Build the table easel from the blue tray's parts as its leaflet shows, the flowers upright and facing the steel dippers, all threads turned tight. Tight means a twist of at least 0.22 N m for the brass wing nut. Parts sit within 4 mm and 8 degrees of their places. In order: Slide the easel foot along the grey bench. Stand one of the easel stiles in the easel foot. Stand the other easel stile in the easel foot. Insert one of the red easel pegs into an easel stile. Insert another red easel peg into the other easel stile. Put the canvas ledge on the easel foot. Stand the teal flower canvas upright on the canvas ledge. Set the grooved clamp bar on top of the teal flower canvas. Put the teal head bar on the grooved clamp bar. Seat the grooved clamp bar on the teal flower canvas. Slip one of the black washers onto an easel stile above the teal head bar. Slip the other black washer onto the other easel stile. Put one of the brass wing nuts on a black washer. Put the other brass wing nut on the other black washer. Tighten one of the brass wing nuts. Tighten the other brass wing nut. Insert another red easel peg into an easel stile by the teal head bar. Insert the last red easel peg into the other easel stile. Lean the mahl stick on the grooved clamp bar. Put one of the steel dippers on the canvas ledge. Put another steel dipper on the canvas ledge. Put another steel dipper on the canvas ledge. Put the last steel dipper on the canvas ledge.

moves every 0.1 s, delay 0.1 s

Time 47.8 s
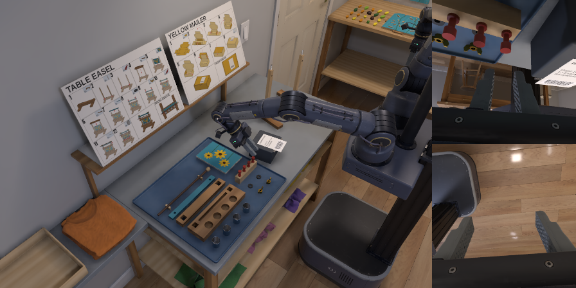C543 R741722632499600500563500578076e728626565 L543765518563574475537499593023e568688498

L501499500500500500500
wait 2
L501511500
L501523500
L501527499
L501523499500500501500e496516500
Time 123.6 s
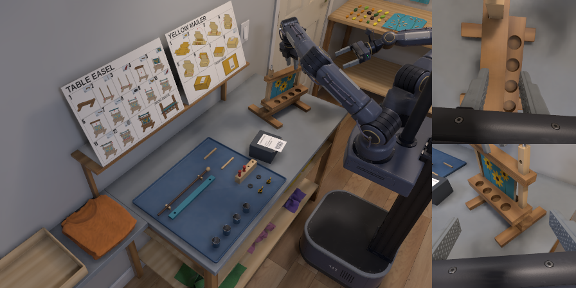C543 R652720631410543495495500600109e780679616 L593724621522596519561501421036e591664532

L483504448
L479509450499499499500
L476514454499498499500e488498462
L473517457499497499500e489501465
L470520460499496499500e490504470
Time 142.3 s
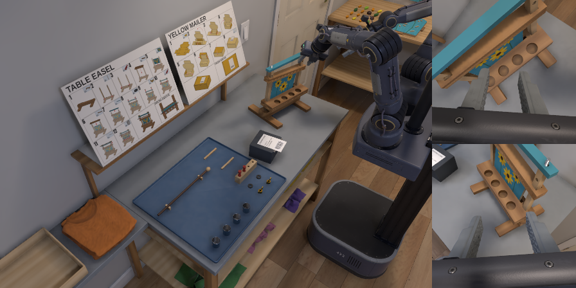C543 R646702621425566498482483597049e762636622 L600708604473582551595530502035e634632503

R467492477503499487500 L483521486506481505500
R456495478503496485500 L480522488507483503500
R450500482502493483500 L478521490508486502500
R450504489500490483500 L479518493509489501500
R450507496499488484500 L480517496509491500500
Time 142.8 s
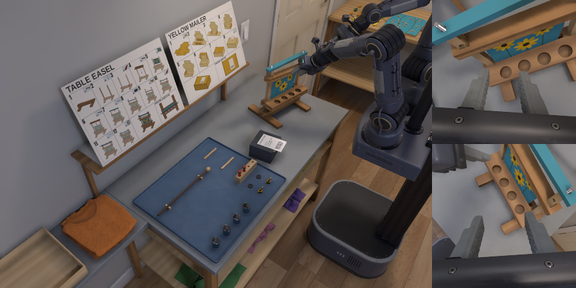C543 R625700611445583497472485595049e728626608 L590719598454574549588533534035e633632507

R452509502498488485500 L479517497511492498500e482509505
R456510508499488486500 L475518498513493496500e472515498
R459509513501488487500 L474519499515494495500e463523490
R460508519503488487500 L475517501516494495500e459529484
R463509524505489487500 L477513502516494495500
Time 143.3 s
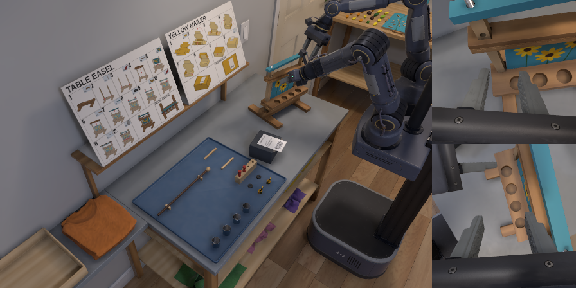C543 R601705615472595487449497586049e690636607 L578730597451565558584518550035e618641505

R471508524506491489500 L483508503513495496500
R482507522506494491500 L489505503510495497500
R491505517506496494500 L493503504508495498500
R496504511504498496500 L494503504506495499500
R499502504502499498500
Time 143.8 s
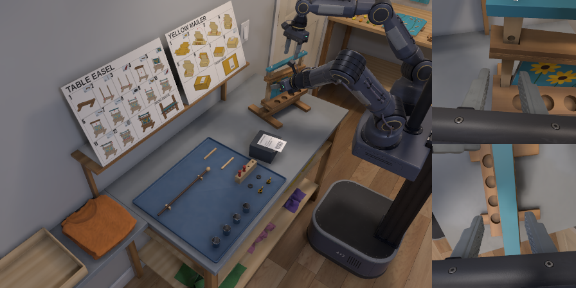C543 R590710625491599493438499578049e671651609 L570734599449556566580501560035e606652500

R501500502 L500500501501499500500
hold
hold
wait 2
R502500501 L502499501
R503500501
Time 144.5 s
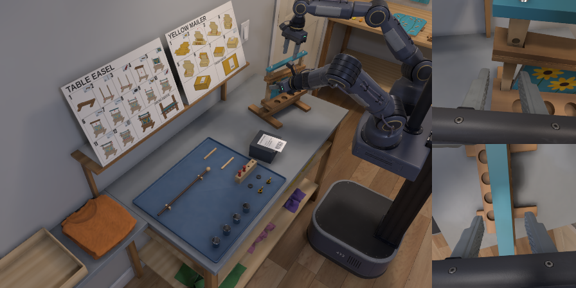C543 R589710626492600494438499578049e670651609 L569734599448555566579500562035e605653500

L502499501
hold
hold
R501512500
R501524499
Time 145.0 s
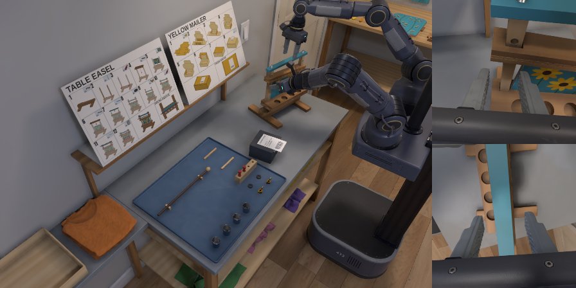C543 R590712626492600494438499578049e670651609 L569734600448555566579500562035e605653500

R501531499
R502529500
R502529500501500500500
R502525500
R501522499
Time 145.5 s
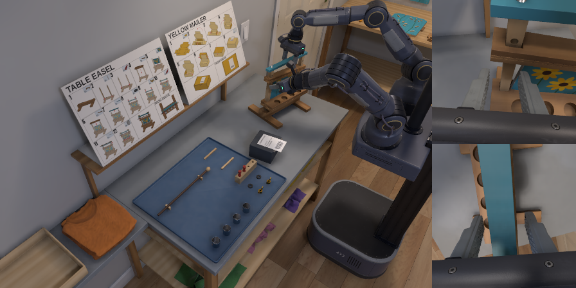C543 R589727626492600495438499578049e669653609 L569734600448555566579500562035e605653500

R501519500
R502512500
hold
hold
R501498500500500500460
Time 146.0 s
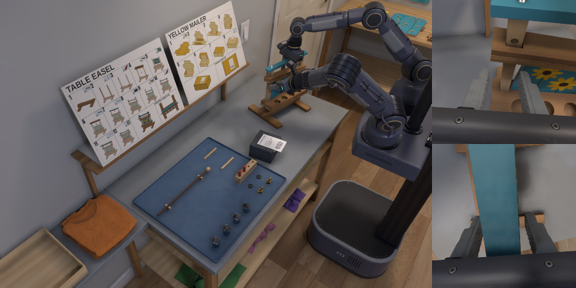C543 R590733626492600495438499578049e668654610 L569734600448555566579500562035e605653500

R501499500500500500460
R501500500500500500460
R502499500500500501460
R502499500500500501490
R501499500500500500490
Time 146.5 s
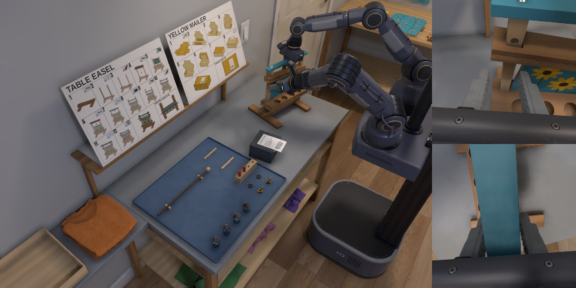C543 R590733626492600495438499578035e668654610 L569734600448555566579500562035e605653500

R501499500500500500490
hold
hold
hold
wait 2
R501498500500500499500
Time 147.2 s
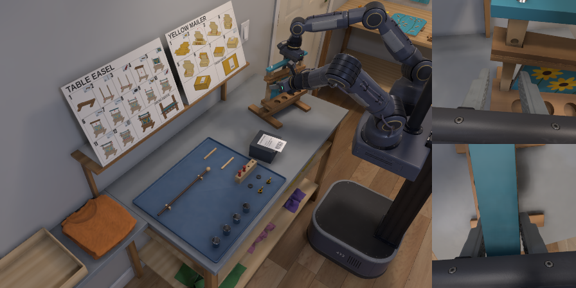C543 R589733626492600495438499578035e668654610 L569734600448555566579500562035e605653500

R502496500501500498500
R502496501502500498500
R502496500502500498500
R502496500502500498500
R501495500502500498500
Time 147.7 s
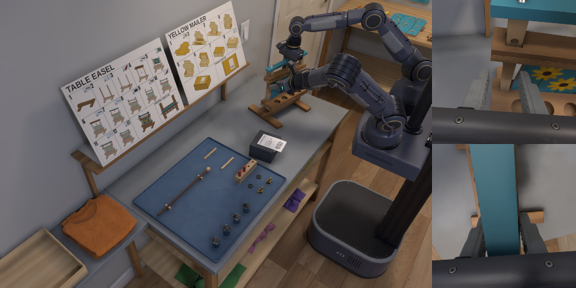C543 R590731626496600498438499578035e667655608 L569734600448555566579500562035e605653500

R501495500502500498500
R502495500502500497500
R502492501
R502490500501500499500
R502487500
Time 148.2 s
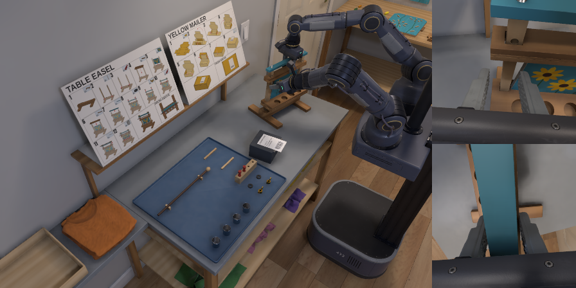C543 R590728626500600501438499578035e665656607 L569734600448555566579500562035e605653500

R501487500
R501491500
hold
hold
L499499504
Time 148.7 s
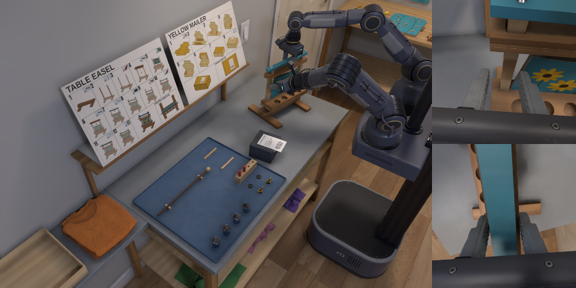C543 R590725626500600501438499578035e666656607 L569734600448555566579500562035e605653500

L496500508
L495500510
L495499509500499500500
L495499508
L496499506
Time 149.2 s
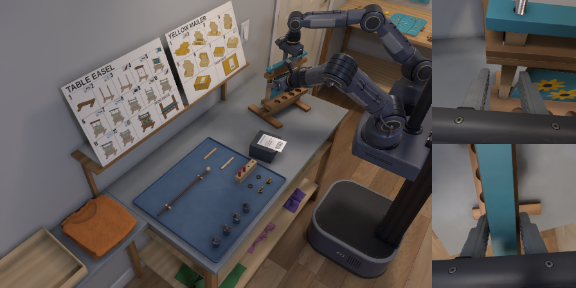C543 R590725626500600501438499578035e666656607 L566734604448555565578500563035e603655504

L498499506
L500499506
L503499505
L505499504
L506499505
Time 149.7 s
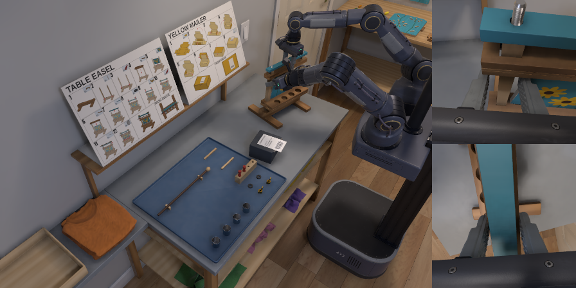C543 R590725626500600501438499578035e666656607 L566734607448555565578500563035e603655506

L506499505
hold
hold
L501499499
L499499498
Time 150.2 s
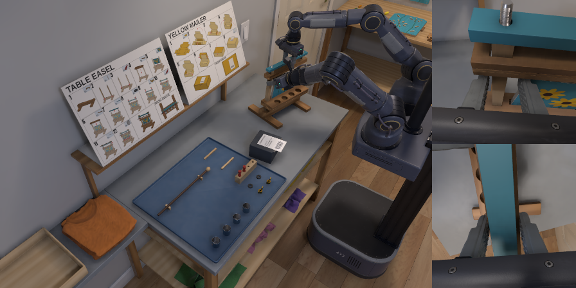C543 R590725626500600501438499578035e666656607 L567734608448555565578500563035e602655507

L498499497
L497499496
L498499496
L498499497
hold
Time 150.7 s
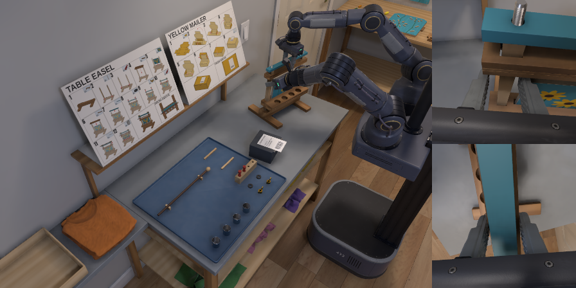C543 R590725626500600501438499578035e666656607 L565735606448555565578500563035e603655505

L500499499
hold
hold
L506498495
L511497490
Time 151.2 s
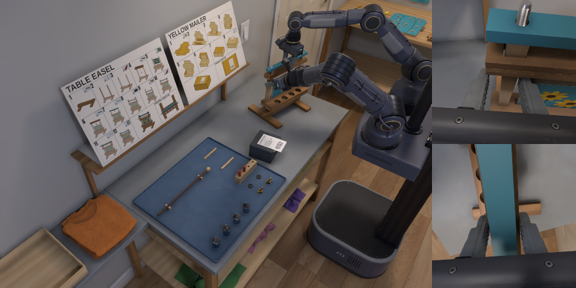C543 R589725626500600501438499578035e666656607 L565734605448555565578500563035e603655504

R502498500 L512497487e508491493
R502499500 L512497487e509491493
R502505501 L512497488499501500500e507494491
R501511501 L510498489e506496491
R501513500 L507498493
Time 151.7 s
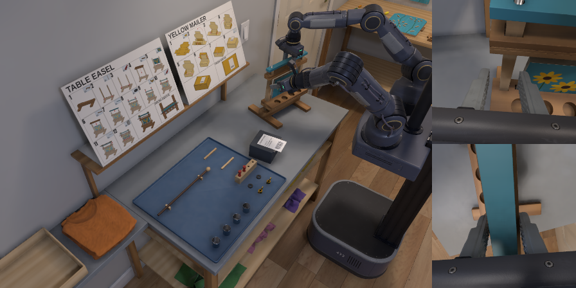C543 R590727626500600501438499578035e665656607 L571733598448556565578500562035e607651500

R501513500
R501511500
R502509500
R502507500
R502506501
